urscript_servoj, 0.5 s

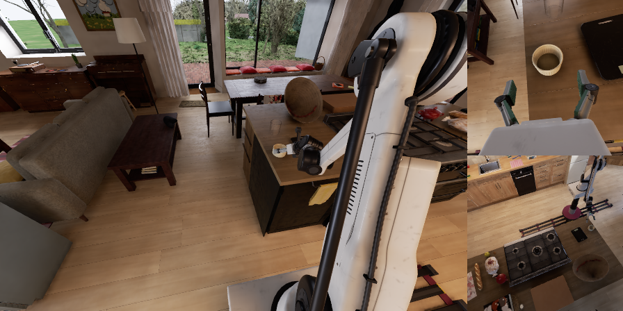R joints 25 38 154 22 49 147, 709 -237 94, 71 -2 -70, -1 -100 2, 118. Torso joints 411. Base. Head -10 42. Camera 63 185 694, 73 -13 -67, -17 -99 0
servoj([0.4351, 0.6563, 2.6903, 0.3894, 0.8567, 2.5591])
rq_move(16)
set_torso([0.411])
set_base([0.000, 0.000, 0.0000])
set_head([-0.1731, 0.7338])

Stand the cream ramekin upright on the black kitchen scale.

servoj([0.4360, 0.6800, 2.6850, 0.3589, 0.8451, 2.6298])
